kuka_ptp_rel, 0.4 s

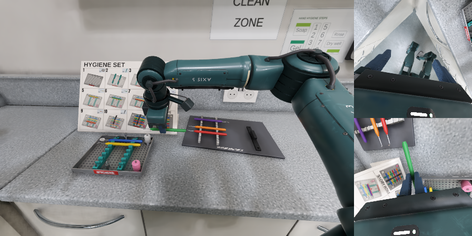R joints 116 27 -103 95 -90 88 0, 523 -124 960, 34 -16 -93, -84 38 -38, 9. L joints 154 60 -116 122 -49 100 -104, 299 245 1045, 1 0 -100, 30 -96 0, 110. Torso joints 261. Base. Head -19 28. Camera 116 -30 1217, 83 -29 -47, -33 -94 0

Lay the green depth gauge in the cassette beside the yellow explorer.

R: PTP_REL {A1 -3.08, A2 -18.20, A3 1.63, A4 -14.93, A5 0.50, A6 0.26, A7 2.89}
R: GRIP(0.4)
L: PTP_REL {A1 -0.03, A2 -0.01, A3 -0.01, A4 0.05, A5 -0.03, A6 -0.06, A7 0.03}
